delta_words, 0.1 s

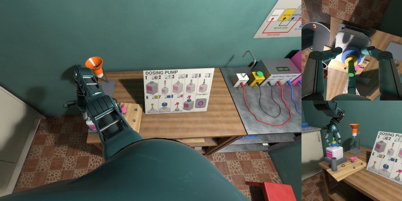R -318 713 366, 0 100 0, 21 0 98, 56, tips 0 -37 152, 31 18 152, -31 18 153. Base. Head 8 58. Camera 878, 0 85 53, 100 0 0

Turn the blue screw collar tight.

R right 1 up 1 near 1 ccw 4 open 1t500501500i500500500m500500500
